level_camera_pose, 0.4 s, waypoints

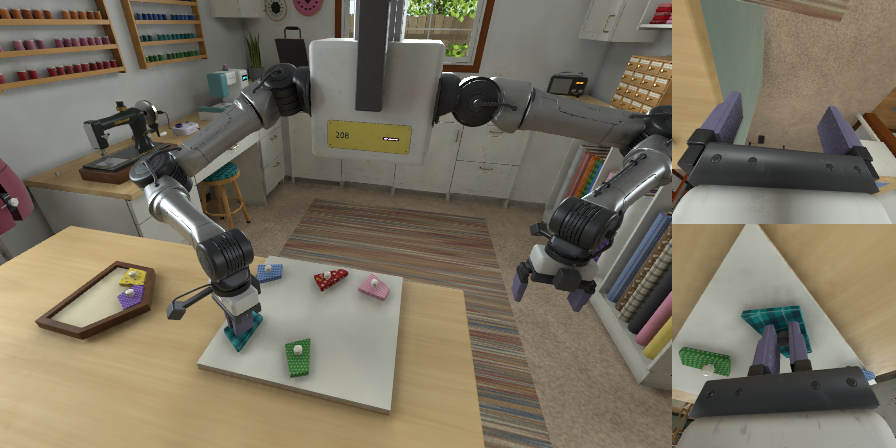R -189 514 438, 0 100 0, -71 0 71, 15. L 424 460 462, 0 100 0, 97 0 -25, 94. Base. Camera 1398, 0 54 84, 100 -1 0
R453628359500600500429500571015 L606615366500600500597500475094 B500500500

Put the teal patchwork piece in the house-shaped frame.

R451622360500600500427500568009
